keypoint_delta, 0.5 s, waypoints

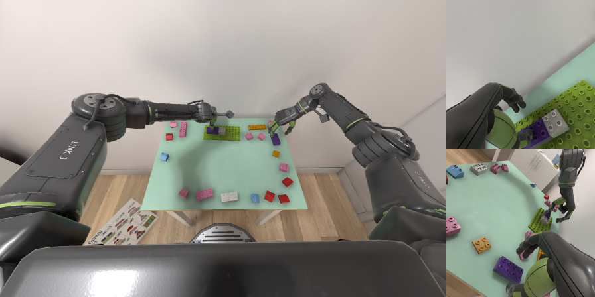R 267 538 467, 0 100 0, -100 0 -7, 54, tips 15 12 124, 24 81 125, 6 81 125, -10 40 66, -22 39 60. L -52 554 545, 2 99 11, -5 11 -99, 39, tips 14 -21 124, 24 -74 125, 6 -75 125, -10 -40 66, -21 -39 59. Base. Head -1 55. Camera 1348, 0 82 57, 100 0 0

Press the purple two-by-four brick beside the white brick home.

R500500501496501498504500499t500499500i500500500m500499500r500500501l500500501 L497525495499501497500499505t501504502i500500500m500500500r500500500l500500500 B500500500 E499499
